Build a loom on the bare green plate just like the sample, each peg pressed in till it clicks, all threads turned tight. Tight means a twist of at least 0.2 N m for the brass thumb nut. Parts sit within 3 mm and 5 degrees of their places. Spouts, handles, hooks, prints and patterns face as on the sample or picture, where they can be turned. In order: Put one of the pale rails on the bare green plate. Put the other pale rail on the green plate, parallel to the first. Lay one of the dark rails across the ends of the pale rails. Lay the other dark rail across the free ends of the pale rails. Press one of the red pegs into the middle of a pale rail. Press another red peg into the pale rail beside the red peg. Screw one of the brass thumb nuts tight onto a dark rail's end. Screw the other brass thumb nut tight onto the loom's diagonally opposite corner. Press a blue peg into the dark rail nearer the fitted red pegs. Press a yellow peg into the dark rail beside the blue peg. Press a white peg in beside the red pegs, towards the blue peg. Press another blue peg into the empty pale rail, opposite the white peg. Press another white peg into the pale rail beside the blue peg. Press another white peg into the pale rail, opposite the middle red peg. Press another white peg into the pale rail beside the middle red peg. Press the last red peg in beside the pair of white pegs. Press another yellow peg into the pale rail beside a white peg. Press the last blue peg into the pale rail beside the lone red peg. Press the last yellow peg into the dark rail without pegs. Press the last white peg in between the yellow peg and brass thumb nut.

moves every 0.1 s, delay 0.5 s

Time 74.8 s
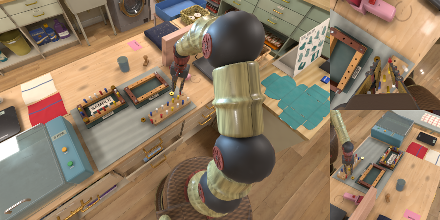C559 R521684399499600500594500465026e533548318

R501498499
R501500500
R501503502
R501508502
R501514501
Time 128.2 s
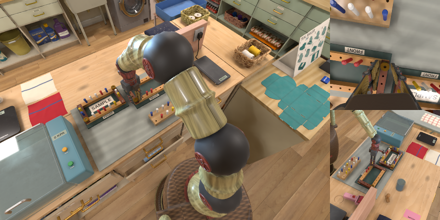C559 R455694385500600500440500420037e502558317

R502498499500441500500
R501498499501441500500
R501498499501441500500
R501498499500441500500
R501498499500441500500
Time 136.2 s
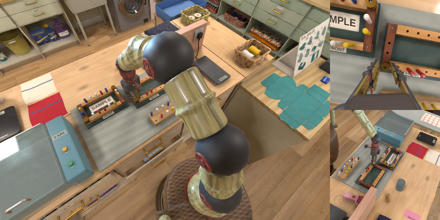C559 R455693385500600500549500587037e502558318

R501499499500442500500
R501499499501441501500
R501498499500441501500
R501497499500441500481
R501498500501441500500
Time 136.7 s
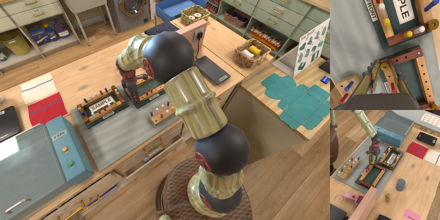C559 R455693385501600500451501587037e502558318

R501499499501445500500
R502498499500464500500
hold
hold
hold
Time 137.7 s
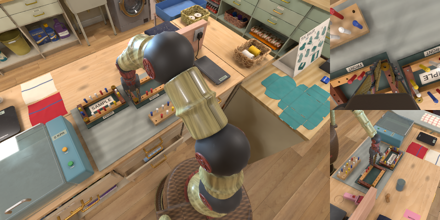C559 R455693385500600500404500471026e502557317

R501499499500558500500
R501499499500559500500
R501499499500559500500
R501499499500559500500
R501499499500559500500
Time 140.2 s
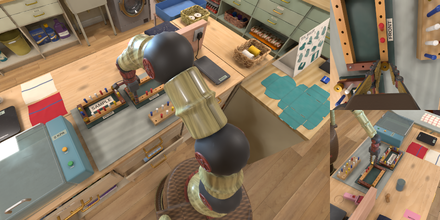C559 R455693386500600500538500407026e502558318

R501499500500536500500
R501498499500512500500
R501497499500480500500
R502497498500457500500
R502498499500445500500
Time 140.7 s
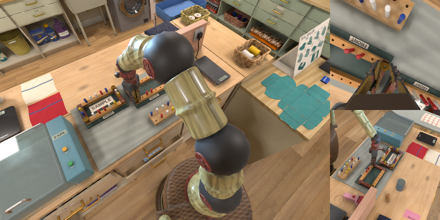C559 R455693386500600500442500419030e502558318

R501499499500443500500
R501498500500442501500
R501498499500442501500
R502498499501442500500
R501498499501442500500
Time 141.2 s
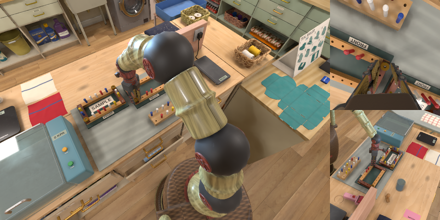C559 R455693385500600500474500403037e502558318

R501498499500443500500
R501498499500443500500
R502499499500443500500
R501498499500442500500
R501498500500442500500
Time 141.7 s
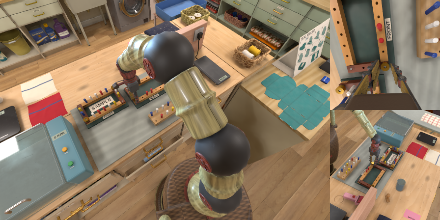C559 R455693385500600500568500427037e502558317

R501498500500442500500
R502499499500443500500
R502498499501443500500
R501498499501443500500
R501498499500442500500
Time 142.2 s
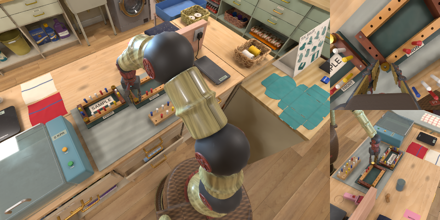C559 R455693385500600500598500518037e502558318

R501498499500442500500
R501498500500443500500
R501498499500443500500
R501498499500442500500
R501498499500442500500
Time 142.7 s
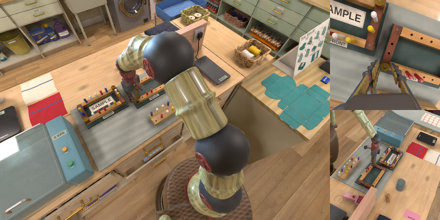C559 R455693385501600500537500593037e502558318

R501498499500443501481
R501499499500443501500
R502499499501446500500
R502498499501464500500
hold
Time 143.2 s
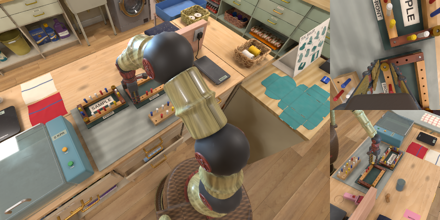C559 R455693385501600500441501581037e502558318

hold
hold
hold
hold
hold
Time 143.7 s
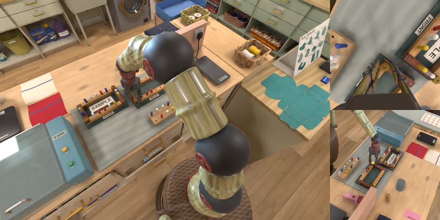C559 R455693385500600500403500522037e502558317

hold
R501498499500521500500
R501498499500542500500
R501498499500553500500
R501498499500554500500
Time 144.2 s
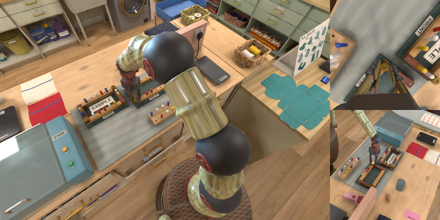C559 R455693385500600500403500523026e502557317

R501498499499554500500
R501498499499554500500
R501499499500554500500
R501499499500554500500
R501499499499554501500
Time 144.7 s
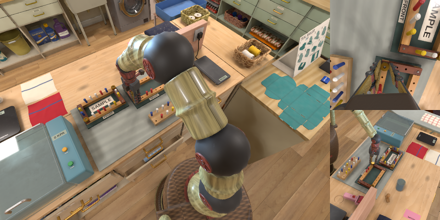C559 R455693385500600500436500577026e502558317

R501499499500554501500
R501499499500555501500
R500499499499555501500
R500499499500554501500
R500499499500554501500
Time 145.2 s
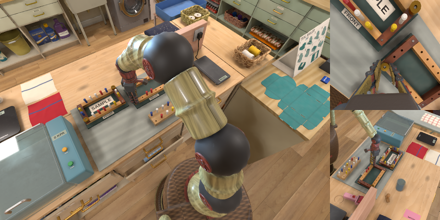C559 R455693385501600500525500597026e502558318

R500499499500554501500
R500499499500555501500
R500499499500554501500
R500499500500554501500
R500499500500551501500
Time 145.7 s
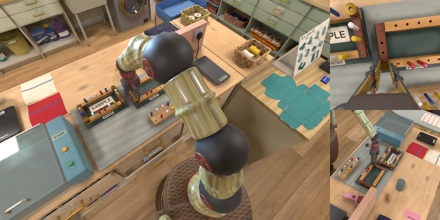C559 R455693385501600500593499536026e501558318

R500499500500547501500
R500499500500545501500
R500499500500543501500
R500498500500529501500
hold
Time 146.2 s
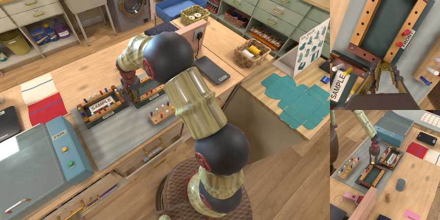C559 R455693385501600500585499447026e502558318

R502498500
hold
R502498500501501500490
hold
hold
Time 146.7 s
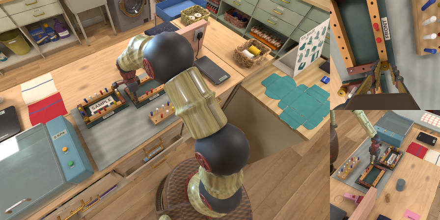C559 R455694385500600499545500410026e502558318

hold
R502498500500513500500
R502498500500526500500
R502498500500534500500
R502498500500534500500
R502498500500524500500
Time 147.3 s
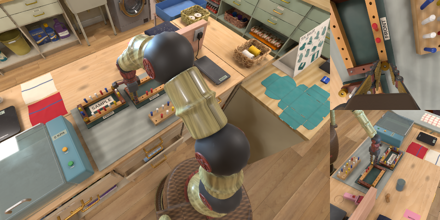C559 R455694385500600499544500410026e502558318

hold
hold
hold
R502498500500502499512
hold
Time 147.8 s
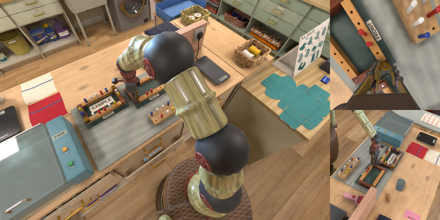C559 R455694385499600500504500400027e502558318

hold
hold
hold
hold
hold
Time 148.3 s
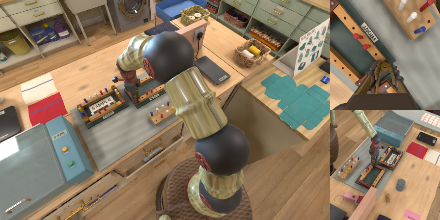C559 R455694385500600500499500400027e502558318

hold
hold
R501493499500497501500
R502486498501494501500
R505476495501490500500
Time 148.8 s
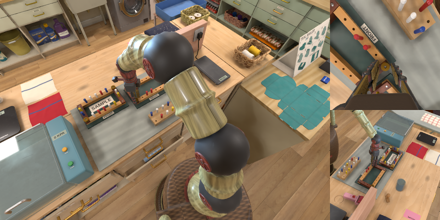C559 R455693386500600500498500400039e502558318

R510471490500485500487
R520477481500481500500
R530488471500478500500
R537496463500476500500
R539498461500475500500
R538499463499476499500
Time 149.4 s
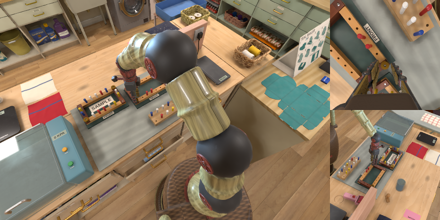C559 R456688384500600501508501400039e505553313

R533500468499479499500
R523501478499485499500
R515502486499492499500
R508501493500497499500
R503500497500499500500
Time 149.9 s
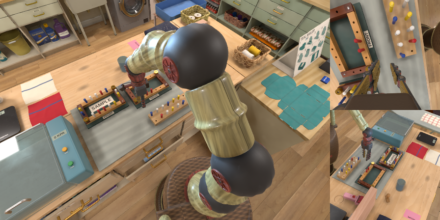C559 R471683369499600501547501412027e516543301

R501498499
hold
hold
R502502499
R502506499
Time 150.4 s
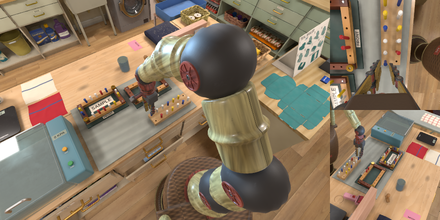C559 R480684361500600500563501422026e520541297

R502511499500500499500
R501514500500500499474e491506514
R501514500e492506513
R501509499e494505509
R502504499e497504504
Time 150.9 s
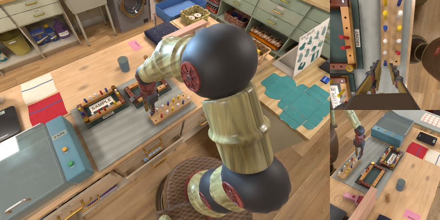C559 R480685361499600500563500422026e519542298

Re498502503
hold
hold
hold
hold
